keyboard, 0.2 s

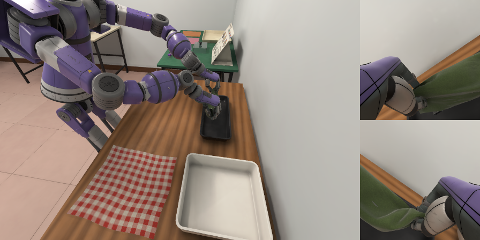R 152 495 608, 19 98 -3, 97 -20 -16, 0, tips 18 38 125, 22 52 126, 7 51 125, -12 46 122. L 186 495 805, 20 98 -3, -97 20 16, 0, tips 15 -43 123, 20 -57 125, 4 -48 124, -13 -48 122. Base. Camera 1395, 0 66 75, 100 0 0

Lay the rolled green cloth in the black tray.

R> d22 f8 s3 k1 l1 L> d21 f8 s4 l1 index 0 1 0
